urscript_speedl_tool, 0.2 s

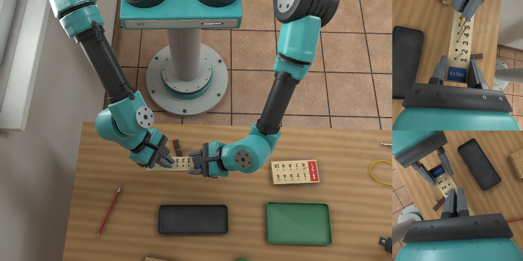R -83 813 155, 59 72 -38, -40 -14 -90, 4. L -3 864 161, -75 66 -1, -1 0 100, 42. Camera 972, 0 96 29, 100 0 0

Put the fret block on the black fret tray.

speedl(in_tool([0.000, 0.000, 0.000, 0.00, 0.00, 0.00]), a=5) # right
rq_move(218) # right
speedl(in_tool([0.000, 0.000, 0.000, 0.00, 0.00, 0.00]), a=5) # left
rq_move(169) # left
